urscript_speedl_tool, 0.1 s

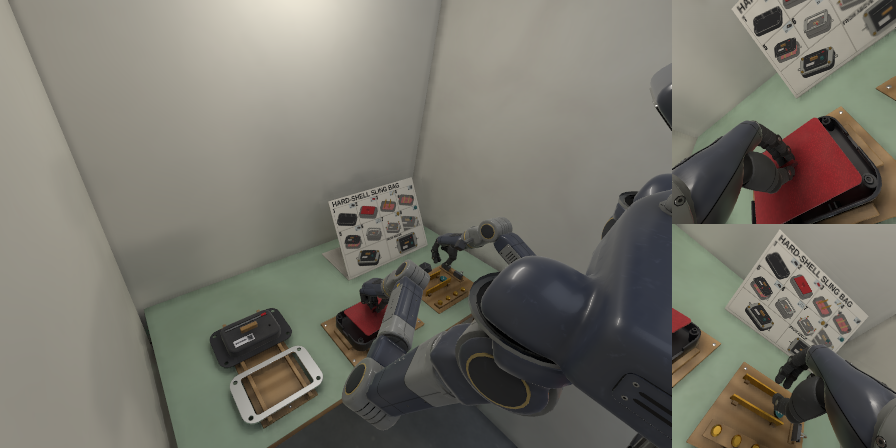R 374 686 873, -5 100 6, -56 -8 82, 13, tips 15 33 123, 23 61 125, 6 61 124, -10 40 65, -21 39 59. L 143 742 716, 0 100 0, 62 0 -79, 1, tips 16 -38 124, 24 -54 125, 7 -55 125, -10 -43 56, -22 -42 51. Base. Camera 1623, 1 53 85, 100 -3 0

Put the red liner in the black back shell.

speedl(in_tool([-0.063, -0.027, 0.224, 0.25, 0.00, 0.02]), a=5) # right
rq_move(212) # right
set_thumb([0.000, 0.000, 0.000]) # right
set_index([0.000, 0.000, 0.000]) # right
set_middle([0.000, 0.000, 0.000]) # right
set_ring([0.000, 0.000, 0.000]) # right
set_little([0.000, 0.000, 0.000]) # right
speedl(in_tool([0.000, 0.000, 0.000, 0.00, 0.00, 0.00]), a=5) # left
rq_move(255) # left
set_thumb([0.000, 0.000, 0.000]) # left
set_index([0.000, 0.000, 0.000]) # left
set_middle([0.000, 0.000, 0.000]) # left
set_ring([0.000, 0.000, 0.000]) # left
set_little([0.000, 0.000, 0.000]) # left
set_base([0.000, 0.000, 0.00])
